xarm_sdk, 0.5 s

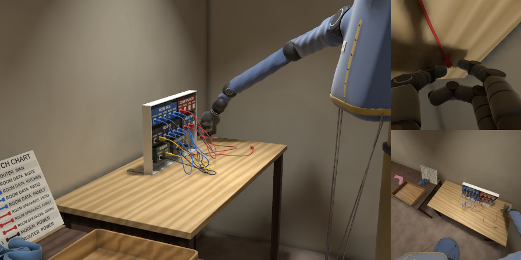R 662 -1049 861, 41 -48 -78, 90 6 44, 0, tips 0 -29 170, 15 12 178, -15 -25 119. Base. Camera 826 1847 1573, -4 -97 -23, -100 4 0
arm.set_servo_cartesian([661.5, -1048.7, 860.9, 150.6, 27.0, 79.6])
arm.set_gripper_position(0)
arm.move_thumb(0.0, -28.8, 170.3)
arm.move_index(15.2, 12.1, 178.1)
arm.move_middle(-15.2, -25.4, 118.8)
base.move(0.0, 0.0, 0.0)

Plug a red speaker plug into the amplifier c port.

arm.set_servo_cartesian([658.6, -1051.8, 843.3, 150.6, 27.0, 79.6])
arm.set_gripper_position(2)
arm.move_thumb(0.0, -28.9, 170.3)
arm.move_index(15.2, 12.1, 177.9)
arm.move_middle(-15.2, -25.4, 118.6)
